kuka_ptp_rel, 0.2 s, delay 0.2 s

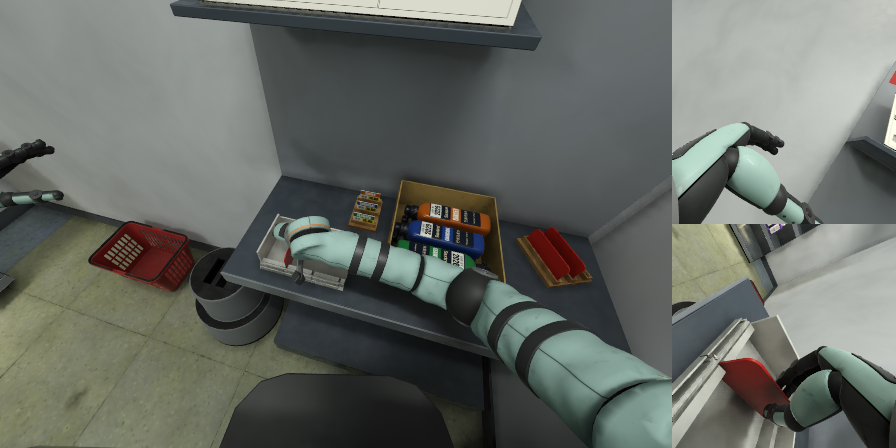R joints 52 8 -61 84 34 -73 32, 479 117 875, 39 -15 -91, 49 87 6, 15, tips 13 25 105, 18 53 105, 4 53 105. L joints -13 39 42 123 111 -44 52, 387 423 1176, 60 -80 -2, -79 -58 -22, 81, tips 13 10 103, 18 -89 104, 3 -89 105. Torso joints 298. Base. Head 1 48. Camera 107 4 1420, 62 1 -79, 2 -100 0

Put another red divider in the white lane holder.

R: PTP_REL {A1 0.44, A2 0.25, A3 1.16, A4 2.35, A5 1.45, A6 -2.84, A7 0.53}
R: GRIP(15.8)
